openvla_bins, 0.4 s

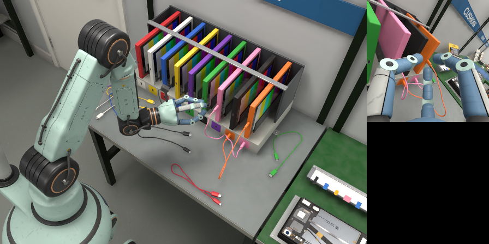R 62 -52 1262, 97 -20 14, 24 76 -60, 21, tips 0 -18 146, 15 9 147, -16 9 147. Base. Camera 1205, -1 -62 -79

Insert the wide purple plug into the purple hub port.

128 128 128 128 128 128 37 128 128 128 128 128 128 128 128 128 139 168 128
